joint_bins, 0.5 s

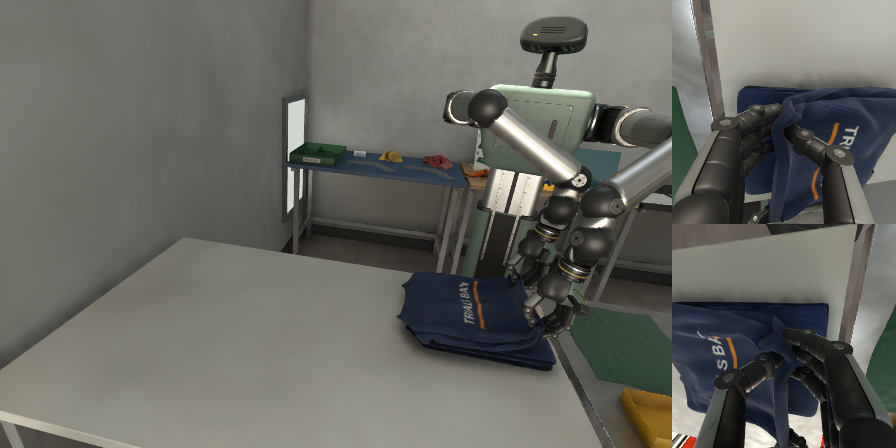R joints 99 -15 -122 84 -68 11 81, 453 67 111, 4 -18 -98, -28 94 -18, 4, tips 0 -7 142, 23 7 145, 0 15 147, -23 6 144. L joints 96 18 -124 70 -50 19 -106, 649 114 111, 5 -18 -98, 28 -94 19, 5, tips 0 8 142, 23 -10 145, 0 -15 146, -23 -11 145. Torso joints 809. Base. Camera 1484 -33 645, -83 -39 -41, -45 89 6

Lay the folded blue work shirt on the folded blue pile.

116 114 121 111 128 126 127 0 128 128 128 128 128 128 128 128 128 128 128 128 119 137 126 130 139 123 123 0 128 128 128 128 129 128 128 129 128 128 129 128 128 128 128 128
